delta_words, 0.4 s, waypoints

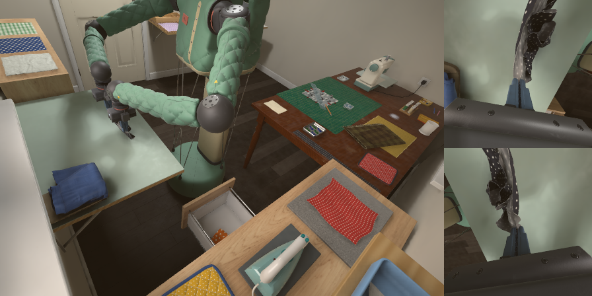R -472 748 975, 0 100 0, -76 0 -65, 2. L -352 747 834, -1 100 0, 76 0 65, 2. Base. Camera 1663, 11 69 72, 99 -16 0

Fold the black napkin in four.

R left 14 up 51 near 4 cw 1 open 1 L left 15 up 51 near 12 cw 1 open 1 B500500500
